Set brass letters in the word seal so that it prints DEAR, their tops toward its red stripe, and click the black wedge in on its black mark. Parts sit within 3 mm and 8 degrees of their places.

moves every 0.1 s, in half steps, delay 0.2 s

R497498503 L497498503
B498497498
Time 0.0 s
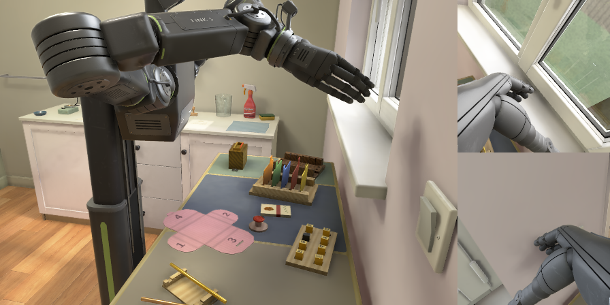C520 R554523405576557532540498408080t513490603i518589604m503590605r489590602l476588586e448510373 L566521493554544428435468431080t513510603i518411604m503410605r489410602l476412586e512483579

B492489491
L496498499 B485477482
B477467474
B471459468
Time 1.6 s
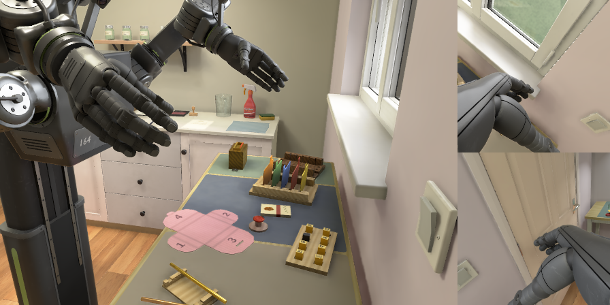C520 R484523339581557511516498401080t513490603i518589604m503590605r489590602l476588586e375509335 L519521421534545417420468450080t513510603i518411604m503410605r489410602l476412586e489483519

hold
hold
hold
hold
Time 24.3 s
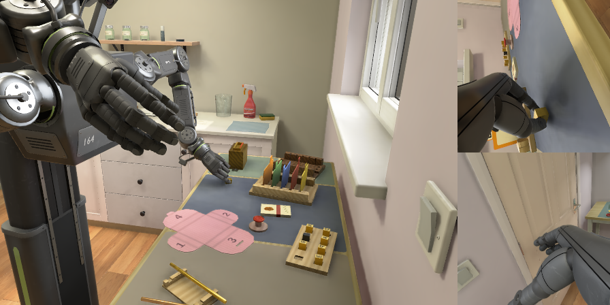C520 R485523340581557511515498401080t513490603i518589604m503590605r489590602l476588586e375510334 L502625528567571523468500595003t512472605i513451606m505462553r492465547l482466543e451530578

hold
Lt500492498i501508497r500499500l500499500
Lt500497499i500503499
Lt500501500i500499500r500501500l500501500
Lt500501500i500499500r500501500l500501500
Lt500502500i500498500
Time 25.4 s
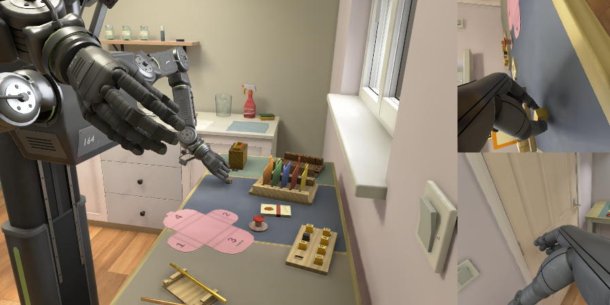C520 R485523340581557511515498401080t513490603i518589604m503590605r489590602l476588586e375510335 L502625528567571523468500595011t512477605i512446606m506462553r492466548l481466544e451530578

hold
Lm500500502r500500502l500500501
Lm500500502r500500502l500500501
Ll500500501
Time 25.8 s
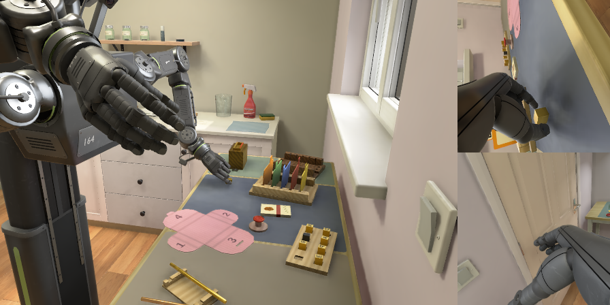C520 R485523340581557511515498401080t513490603i518589604m503590605r489590602l476588586e375510334 L502625528567571523468500595017t513481605i513440606m506463560r492467553l482467547e451530578

L498500501499500502500l500500501
L500498500497500509500r500500501l500500501
L502496501493500519500l500500502
L505494503489500533500
L507494504486500544500
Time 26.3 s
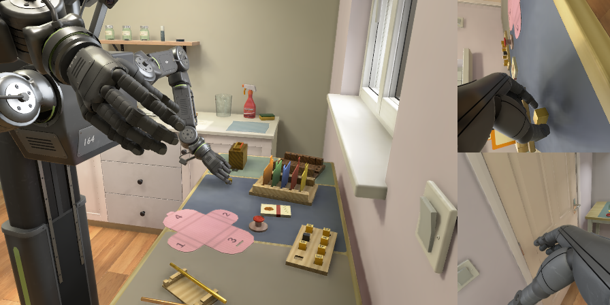C520 R485523340581557511515498401080t513490603i518589604m503590605r489590602l476588586e375510334 L502625528565573522468500595017t513481605i513440606m506463562r492467555l482467549e451530578

L507492504483500553500
L509490503480500558500
L509490503479500561500
L511490503479500561500
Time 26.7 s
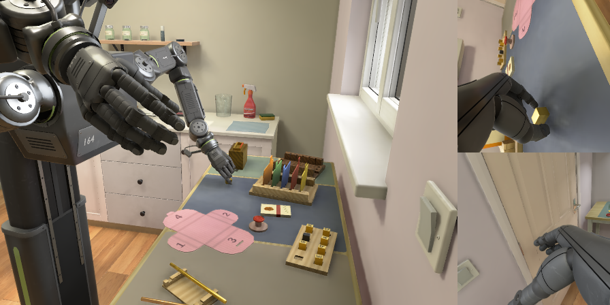C520 R485523340581557511515498401080t513490603i518589604m503590605r489590602l476588586e375510334 L502625529545588516468500595017t513481605i513440606m506463562r492467555l482467550e449526578

L511492503479500563500
L511494503479500563500
L512498505479500563500
L511500503477500563500
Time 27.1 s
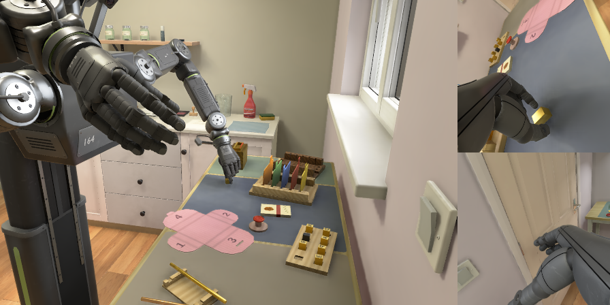C520 R485523340581557511515498401080t513490603i518589604m503590605r489590602l476588586e375510334 L503625529512599504468500595017t513481605i513440606m506463562r492467555l482467550e453524577

L511502503479500563500
L509502503479500563500
L509504503480500558500
L507504504483500553500
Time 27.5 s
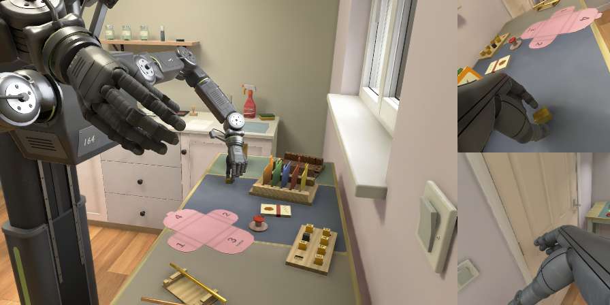C520 R485523340581557511515498401080t513490603i518589604m503590605r489590602l476588586e375510334 L505625529473596491468500595017t513481605i513440606m506463562r492467555l482467550e460534575

L505504503486500542500
L502502501490500530500
L500500500495500518500
hold
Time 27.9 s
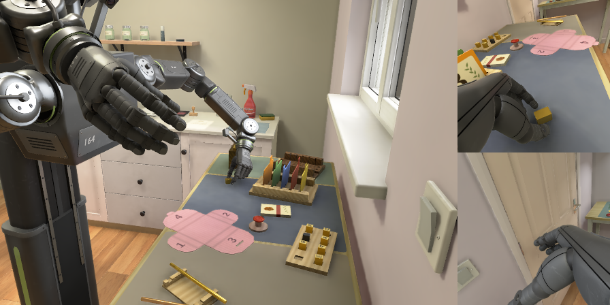C520 R486523340581557511515498401080t513490603i518589604m503590605r489590602l476588586e375510334 L505625529450585482467501594017t513481605i513440606m506463562r492467555l482467550e466543572

hold
L498500501
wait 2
Lt500494500i500507500
hold
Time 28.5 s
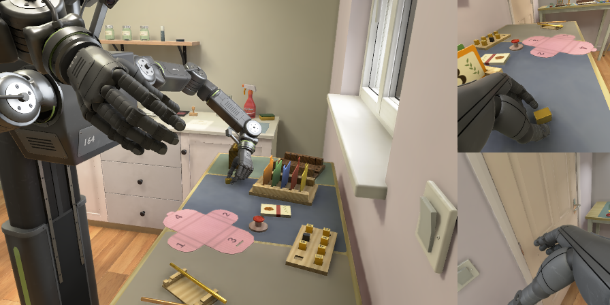C520 R485523340581557511515498401080t513490603i518589604m503590605r489590602l476588586e375510334 L505625529447582481467500595017t513481605i513440606m506463562r492467555l482467550e467544572

Lt499494499i500508499
Lt500494499i501508499
Lt500495500i501507500
Lt500499500i500503500
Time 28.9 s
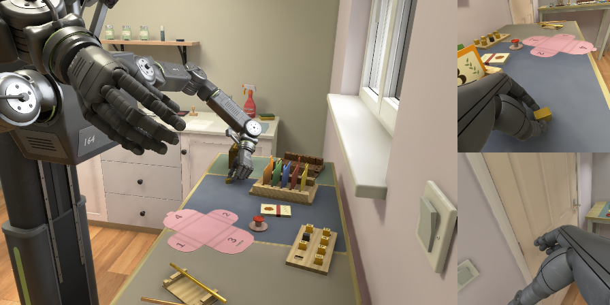C520 R485523340581557511515498401080t513490603i518589604m503590605r489590602l476588586e375510334 L505625529447583482467500595005t513474604i513450605m506463562r492467555l482467550e467544572

Lt500497499i500504498l500500499
Lt501492497i501508496m500500498r500500498l501500498
L498488501499502498500m500500497
L498468501501506496500t501490497i502508497r500500497l501500498
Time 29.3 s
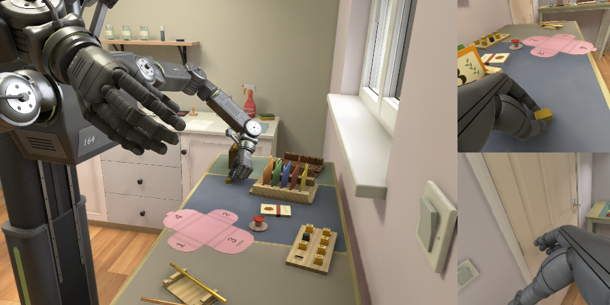C520 R485523340581557511515498401080t513490603i518589604m503590605r489590602l476588586e375510334 L505625529447583482467500595004t513474605i513451605m506463562r492467555l482467550e467544572

L493458504502510487500m500500497l501500498
L487462506508516472500t501491498i501508498r500500498l500500498
L480474508510520457500m500500497r500500498l500500498
L474484510511524447500
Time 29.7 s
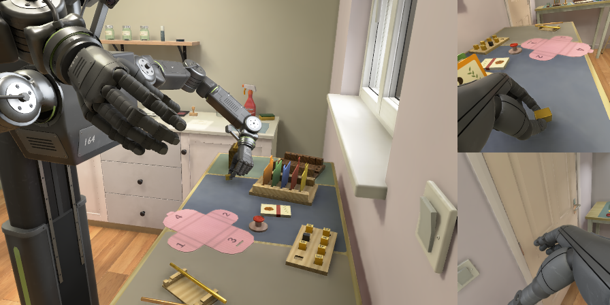C520 R486523340581557511515498401080t513490603i518589604m503590605r489590602l476588586e375510334 L505621530451586485472500596003t513473604i514451605m506463558r492467552l483467547e465540573

L472490513512524442500i502509497m500500498r500500498l500500498
L472492513510524438500m500500498r500500498
L473494514508524437500
L471496515506526438500m500500498r499499499l500499499
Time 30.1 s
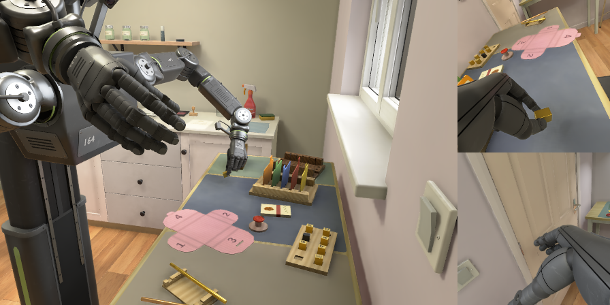C520 R485523340581557511515498401080t513490603i518589604m503590605r489590602l476588586e375510334 L502619532479598496485500599003t513473604i514451606m506463555r492467549l482467545e458529576

L471496515502526439500
L472496517500524437500
L472498517498524438500e421494514
L472500519497524436500i500509497r500499499l500499499e405518517
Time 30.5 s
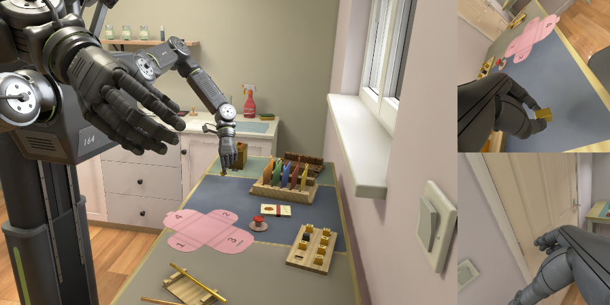C520 R485523340581557511515498401080t513490603i518589604m503590605r489590602l476588586e375510335 L499619534509600500497501600003t513473604i515451606m506463553r491466548l482466544e452522577

L472500519495526437500e386544516
L472500519493526437500e378564510
Re500500500 L472504517490526438500e366586501
L473504514488526439500e364610485
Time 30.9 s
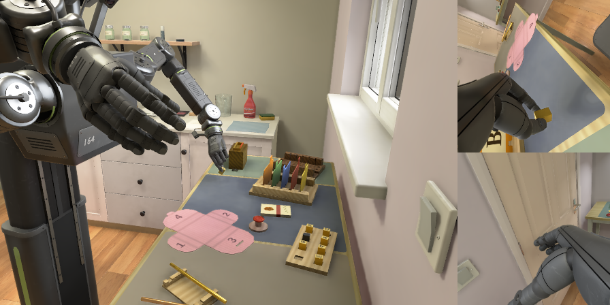C520 R485523340581557511516498401080t513490603i518589604m503590605r489590602l476588586e375510334 L496618538547588494513500599003t513473604i513451606m506463553r491465547l482465543e432526580

L477508513484524440500e368624471
L478512511483522445500e384636456
L483522507487518456500e411634448
L489534503491512471500e443616450
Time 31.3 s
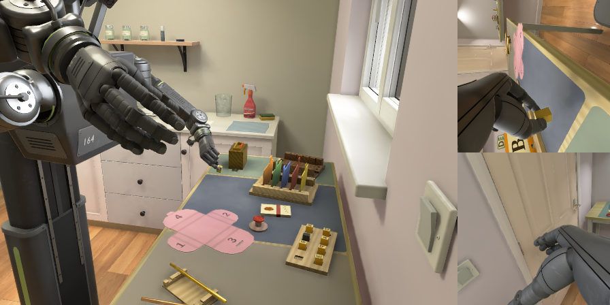C520 R485523340581557511516498401080t513490603i518589604m503590605r489590602l476588586e375510334 L493618541572567480526500596003t513473604i513451606m506463553r492465547l482465543e410544576

L496536499e472586463
L499524498498504494500e490548480
Le498520492
hold
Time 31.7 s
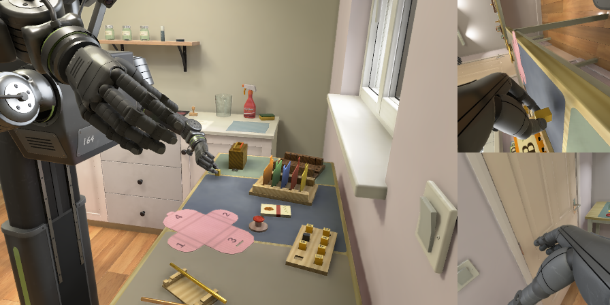C520 R485523340581557511515498401080t513490603i518589604m503590605r489590602l476588586e375510334 L491623541578557474532500595003t513473604i513451606m506463553r492465547l482465543e403559570

hold
L498500501
hold
L498502501
L500506500
L500508500
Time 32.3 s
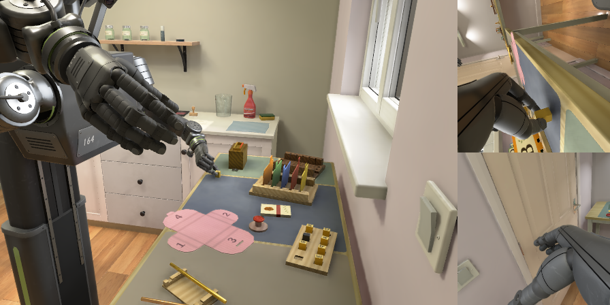C520 R485523340581557511515498401080t513490603i518589604m503590605r489590602l476588586e375510335 L491623541578556473532500595003t513473604i513451606m506463553r492465547l482465543e403560569

L500508500
hold
L500500500
hold
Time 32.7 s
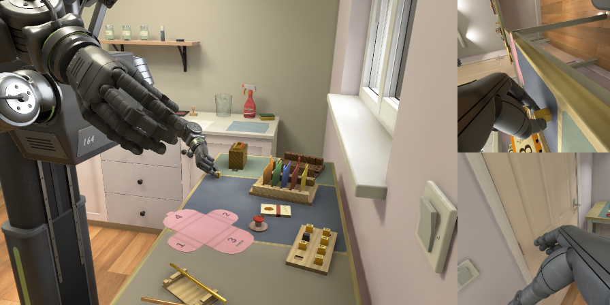C520 R485523340581557511515498401080t513490603i518589604m503590605r489590602l476588586e375510335 L491624541578556473532500595003t512473604i513451606m506463553r492465547l482465543e403561569

hold
hold
hold
hold
Lt502492498i501508497r500499500
